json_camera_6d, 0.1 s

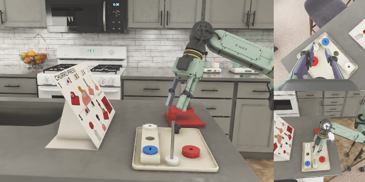R 124 37 768, -36 92 -15, -72 -17 68, 36. Base. Camera 400, 1 -97 -23
{"arm": {"position": [0.124, 0.037, 0.768], "rotation": [-0.596, -0.353, -0.721, -0.718, -0.167, 0.676], "gripper": 0.036}, "base": [0.000, 0.000, 0.000]}

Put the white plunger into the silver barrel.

{"arm": {"position": [0.114, 0.050, 0.738], "rotation": [-0.527, -0.401, -0.750, -0.768, -0.155, 0.622], "gripper": 0.036}, "base": [0.000, 0.000, 0.000]}
